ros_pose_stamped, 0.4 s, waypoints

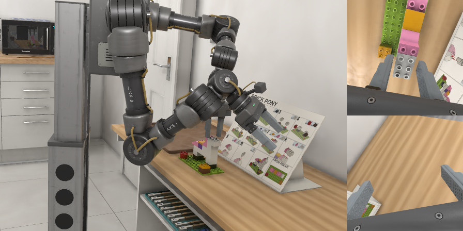R 502 -346 251, 75 -22 -63, -42 -89 -19, 110. L 401 33 140, 0 0 -100, 93 37 0, 38. Base. Camera 112 -1443 566, 9 97 -24, 99 -7 7
right_pose: {position: {x: 0.5022, y: -0.3463, z: 0.2515}, orientation: {x: 0.869, y: -0.239, z: 0.432, w: 0.010}}
right_gripper: {position: 0.1100}
left_pose: {position: {x: 0.4012, y: 0.0333, z: 0.1400}, orientation: {x: 0.560, y: 0.829, z: 0.002, w: 0.000}}
left_gripper: {position: 0.0384}
base: {forward: 0.0000, left: 0.0000, turn_left: 0.000}

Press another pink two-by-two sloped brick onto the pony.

right_pose: {position: {x: 0.5019, y: -0.3459, z: 0.2516}, orientation: {x: 0.869, y: -0.239, z: 0.432, w: 0.010}}
left_pose: {position: {x: 0.3682, y: 0.1062, z: 0.1614}, orientation: {x: 0.627, y: 0.779, z: -0.001, w: 0.000}}
left_gripper: {position: 0.0433}
